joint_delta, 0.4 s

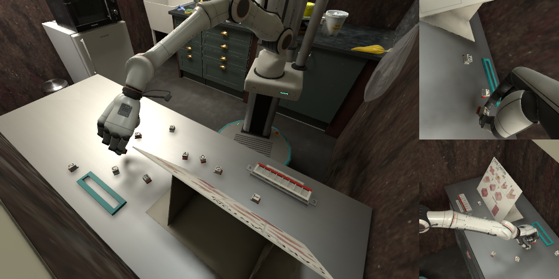R joints 33 54 60 29 31 -94, 815 -426 47, 17 -39 -90, 95 29 5, 2, tips 22 50 176, 22 85 178, 9 62 102, -14 57 91, -30 56 82. Torso joints 512. Base. Camera 1152 39 585, -65 -24 -72, -34 94 1

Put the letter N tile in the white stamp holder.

R476393603546562375498t502514496i502487496m500500494r500501494l500502495
